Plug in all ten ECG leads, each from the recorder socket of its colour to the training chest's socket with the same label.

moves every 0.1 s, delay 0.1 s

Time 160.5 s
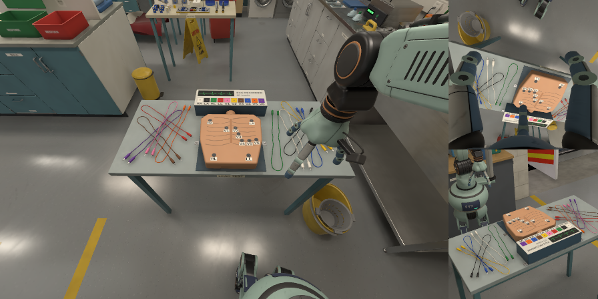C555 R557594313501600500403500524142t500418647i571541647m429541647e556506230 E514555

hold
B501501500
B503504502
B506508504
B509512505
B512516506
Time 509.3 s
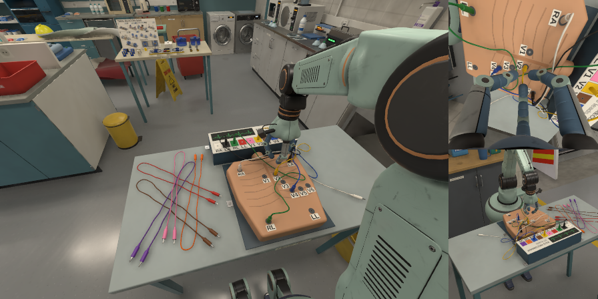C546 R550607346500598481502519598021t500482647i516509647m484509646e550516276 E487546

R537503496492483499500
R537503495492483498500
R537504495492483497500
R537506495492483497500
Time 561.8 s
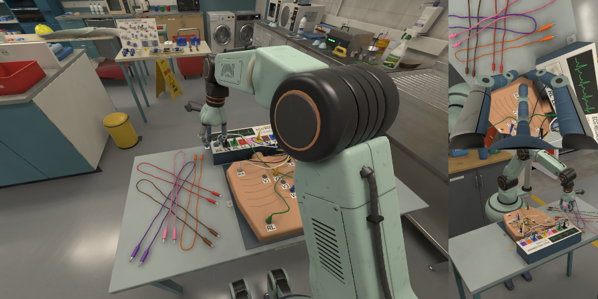C546 R489606363486598485565520573020t500482647i515509646m484509647e532530294 E487546

R496507491495483503500
R496507490495482503500
R496507491495483503500
R496508492494484502500
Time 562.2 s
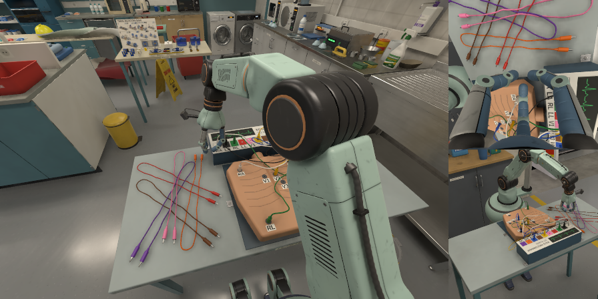C546 R488609359487596474542529586020t500482647i515509646m484509647e531532297 E487546

R496509491494483501500
R496509491494483501500
R496508491494483501500
R495509491494482501500
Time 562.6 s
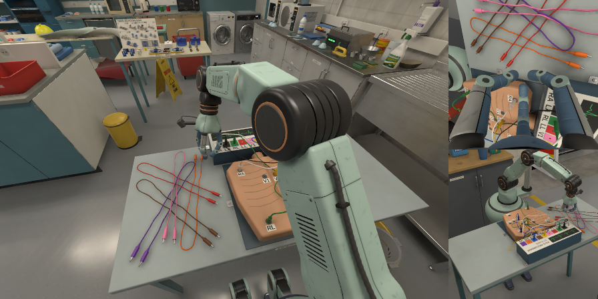C546 R486613354493593463519537591020t500482647i515509646m484509647e528537301 E487546

R495509492494483501500
R496509492494483500500
R496509491494483500500
R495509491494483499500
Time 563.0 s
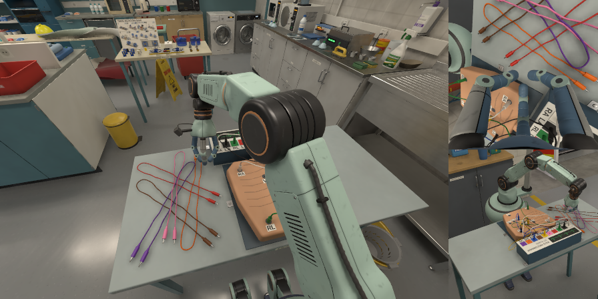C546 R485617351503589454495546589020t500482647i515509646m484509647e523543304 E487546

R496510492495483499500
R496510492495483498500
R496510492494483498500
R495511492494483498500
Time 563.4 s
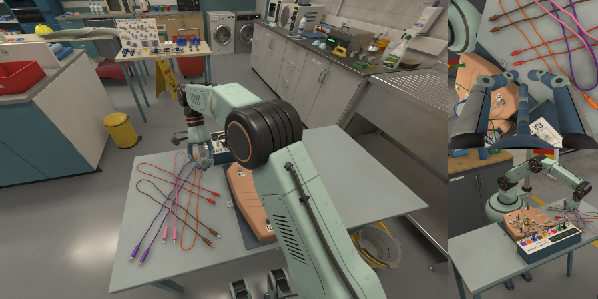C546 R483620347517585450473553581020t500482647i515509646m484509647e517548306 E487546

R496511493495482497500
R496510493495482497500
R496511492495483497500
R496512493496483496500
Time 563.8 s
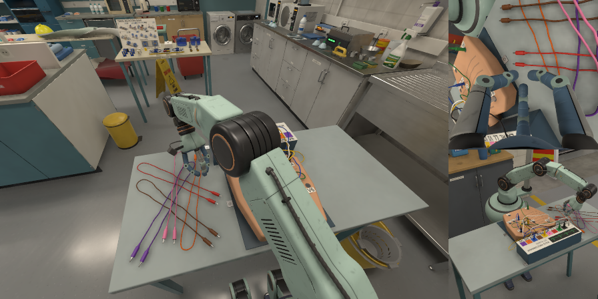C546 R482625344534580450456561566020t500482647i515509646m484509647e510555307 E487546

R496512493496483496500
R497512495496484496500
R498510496497486496500
R498510497497488497500
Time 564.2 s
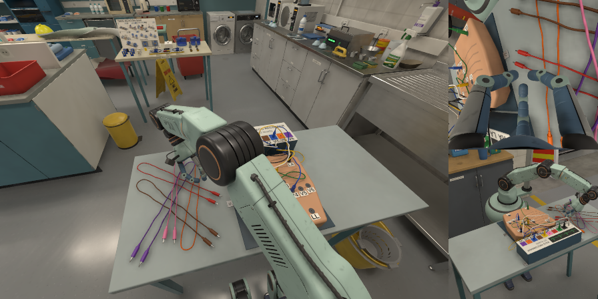C546 R481630341550574455445567550020t500482647i515509646m484509647e504560306 E487546

R499510498498491498500
R499509498499495499500
R500507499
R500504500
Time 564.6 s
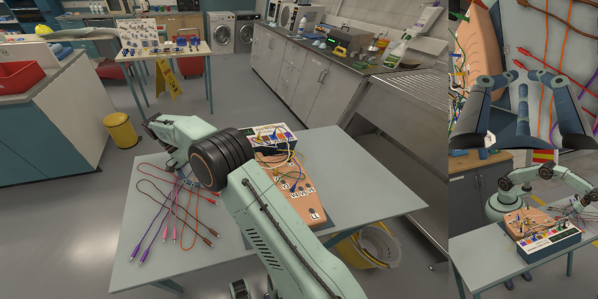C546 R480634340558571460441571540020t500482647i515509646m484509647e500563305 E487546

R500502500
hold
hold
hold
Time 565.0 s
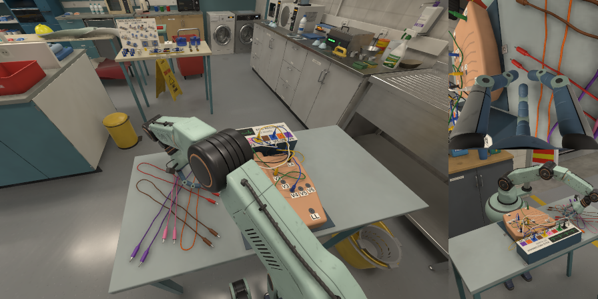C546 R480635340558571460441571540020t500482647i515509646m484509647e500563305 E487546

hold
R507501497
R513502493500499500500
R519505490
R521508489500499499500
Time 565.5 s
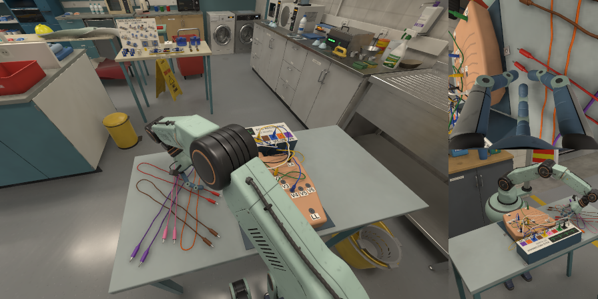C546 R484636338559571461441571539020t500482647i515509646m484509647e502560304 E487546

R519510491
R514512493500499500500
R509511496
R505509498
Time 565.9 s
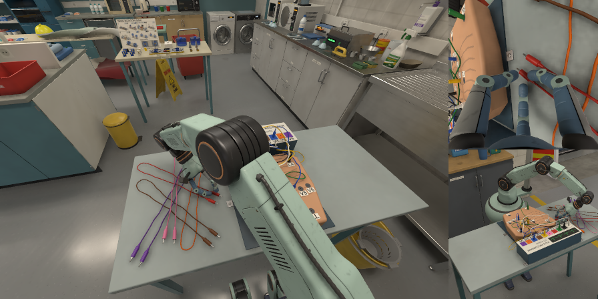C546 R491641334560571462441571538020t500482647i515509646m484509647e505554303 E487546

R502505499
R500502500
Rm500501500
hold
Ri494498501m506498501
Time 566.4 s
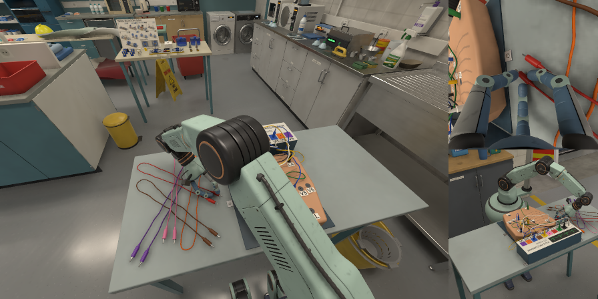C546 R492642334560571462441571538019t500482647i515508646m485508646e505554303 E487546

Ri491496497m510496497
Rm508497497
Ri494499497m505499497
Ri495501498m504501498
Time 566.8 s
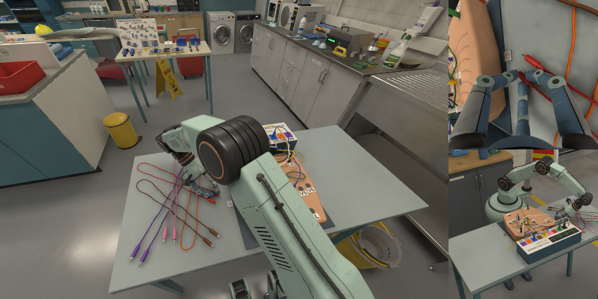C546 R492642334560571462441571538013t500482647i512505646m488505646e506554303 E487546

hold
Rm505500498
hold
hold
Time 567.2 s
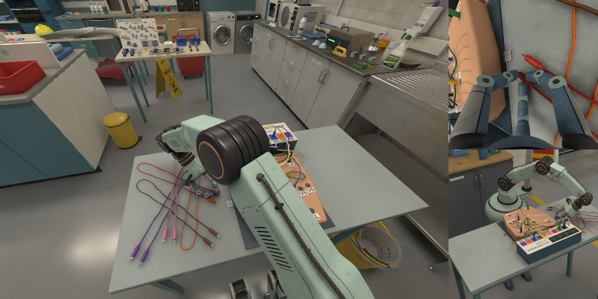C546 R492642334560571462441571538014t500482647i511507646m488506646e505554303 E487546

hold
R500496500
R500491500
R500493500
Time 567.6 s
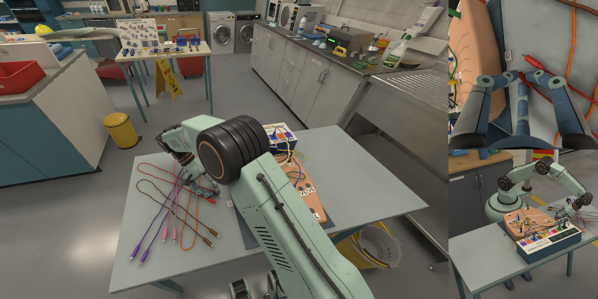C546 R492642334560570462441571538014t500482647i511507646m488506646e506554303 E487546

hold
hold
Ri491495497m510495497
Ri483490490m518491490
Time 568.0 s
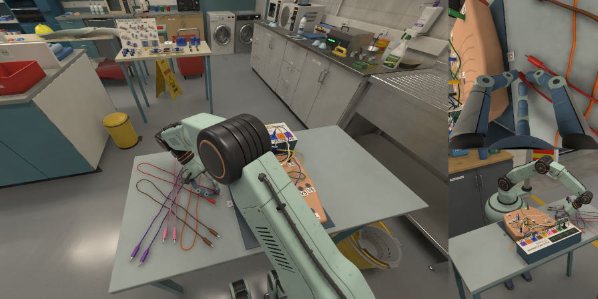C546 R492640334560571462441571538014t500482647i511507646m488506646e506553302 E487546

hold
Ri484495491m516496492
Ri484498493m515500493
Ri485499493m515501494
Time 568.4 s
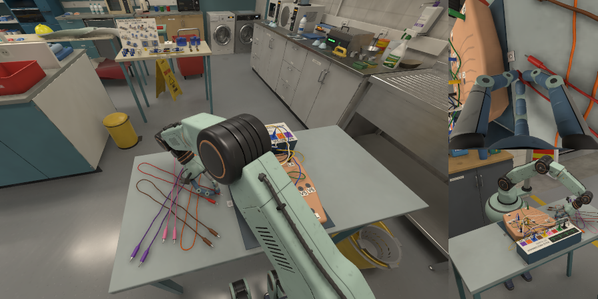C546 R492640334560571462441571538010t500482647i511501645m489500645e506553303 E487546

hold
hold
hold
R500493500
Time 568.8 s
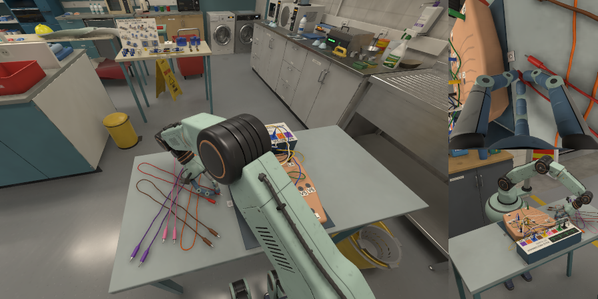C546 R492640334560571462441571538010t500482647i511502645m489501646e506553303 E487546

R501485500501500501500
R502478499503498504500
R505472498505496508500
R509465496507495512500
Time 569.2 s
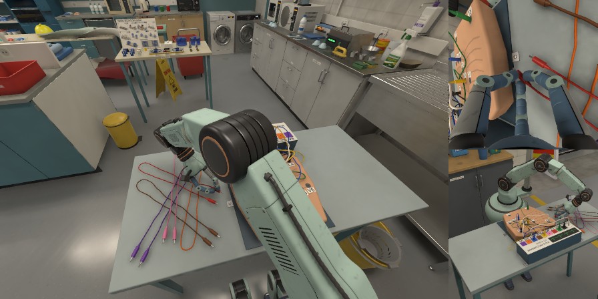C546 R493635334558573464439569539010t500482647i511502645m489501646e508548300 E487546

R514462494508494514500
R519462493508494515500
R523464492507494515500
R528468491507493515500
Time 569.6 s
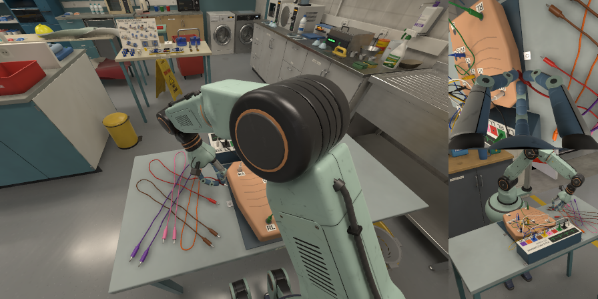C546 R498619332545587477423550540010t500482647i511502645m489501646e522528287 E487546

R532473490506493515500
R536477488506494515500
R537481488506494515500
R539485488505494516500
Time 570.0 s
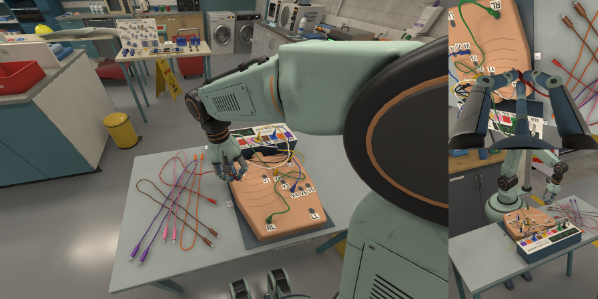C546 R511608328525596490410527535010t500482647i511502645m489501646e541514268 E487546

R540488488505494516500
R539491488504494515500
R537494488503494514500
R535497489503494514500
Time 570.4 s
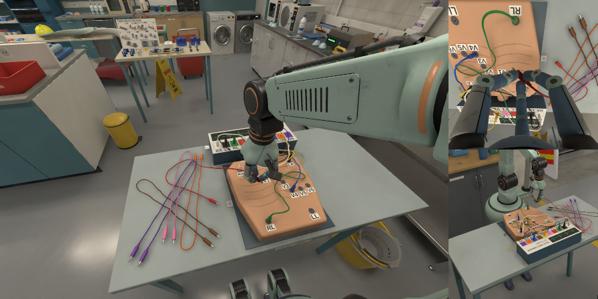C546 R528602323501600499404502528010t500482647i511502645m489501646e553508247 E487546

R533498491503494513500
R532499491503494512500
R532501491502495512500
R533503491501495512500
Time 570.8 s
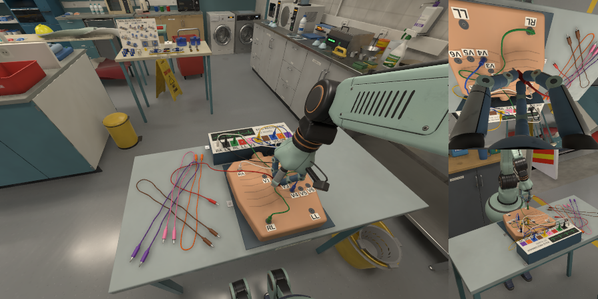C546 R542601318480598502404480519010t500482647i511502645m489501646e550508236 E487546

R535503491501494512500
R537504489501493514500
R539506489501493515500
R541508489501493516500
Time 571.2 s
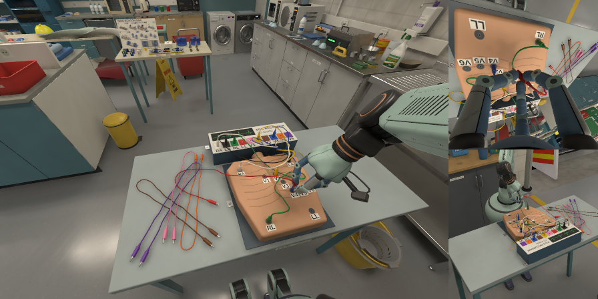C546 R556602314461592502408461511010t500482647i511502645m489501646e545509243 E487546

R541509488501493516500
R540511488500493516500
R538513489499493515500
R531518492499494514500
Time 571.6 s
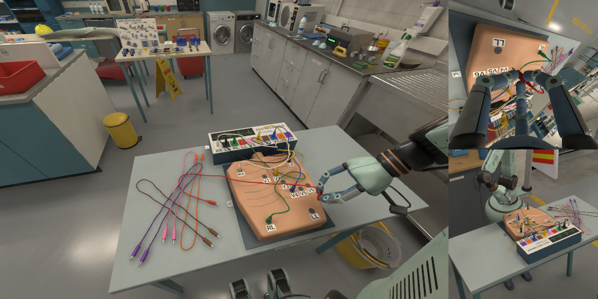C546 R573606309439579498421439501010t500482647i511502645m489501646e556511261 E487546

R519523496499494512500
R504523502499496508500
R493521505499498504500
R489515505
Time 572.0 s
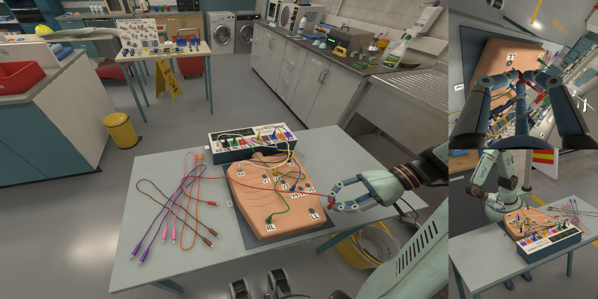C546 R582614307426567491433425496010t500482647i511502645m489501646e573517274 E487546

R490511504
R494506503500500500500
R497504503
hold
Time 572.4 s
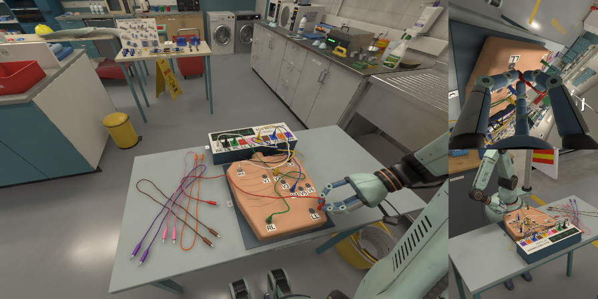C546 R578619309425566490434425496010t500482647i511502645m489501646e574519277 E487546

hold
hold
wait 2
R499501499501500501500
R498502499502500501500
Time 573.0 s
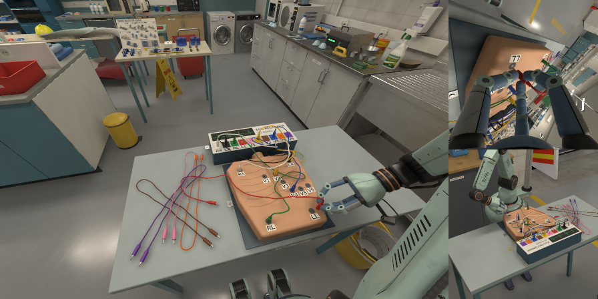C546 R578620309425566491434425496010t500482647i511502645m489501646e574519278 E487546

R498502498
R498502498
R497502500
R497502502500500501500
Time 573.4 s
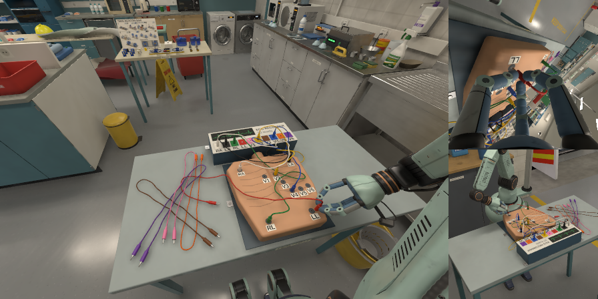C546 R577621308425565492435424495010t500482647i511502645m489501646e574519277 E487546

R497502502
R497503502
R497503501
R497503501
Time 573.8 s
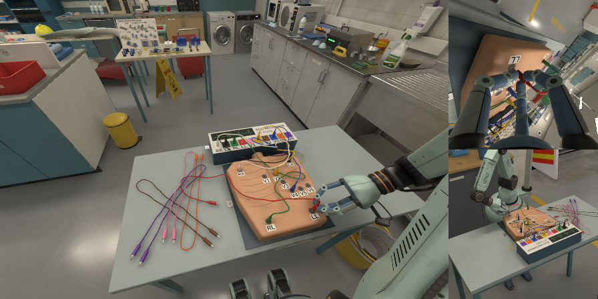C546 R575622309424565492436424495010t500482647i511502645m489501646e574519278 E487546

hold
R500502500
R501502500
R501502499
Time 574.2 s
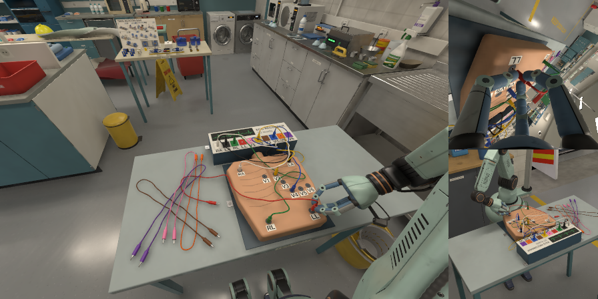C546 R575623309424564492436424495010t500482647i511502645m489501646e575519279 E487546

R501503499
R501504500
R501505500
R500505500
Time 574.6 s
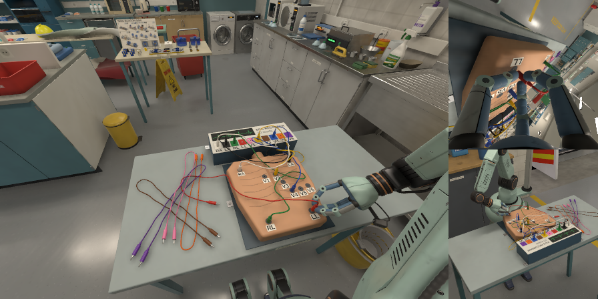C546 R575624309424564492436423495011t500482647i511503646m490503646e575520279 E487546

R500504500
hold
hold
hold
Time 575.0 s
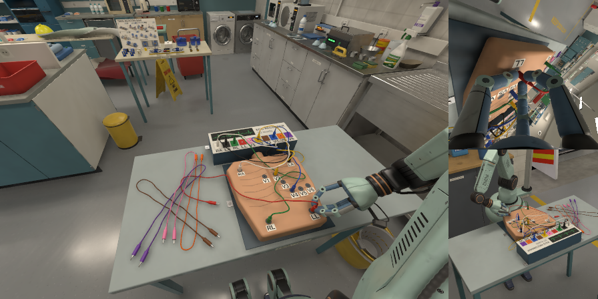C546 R575625309424564492436423495011t500482647i511503646m490504646e576520280 E487546

hold
R499502500500500499500i492498497m507498497
R499501500500500498500i499500500m501500500
R499500500501500494500t500498500i502501500m498501500
R498498500501500490500t500495500i504502500m497502500
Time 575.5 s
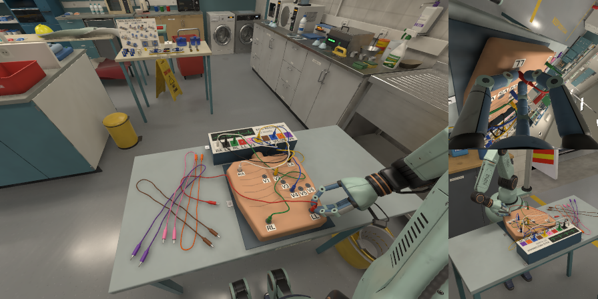C546 R575625309425566492434425495012t500482647i512504646m489505647e575520279 E487546

R497497500501500486500t500498500
R496496500502500484500
R496496499502500483500m499501500
R497495500502500483500i502503500m497503500
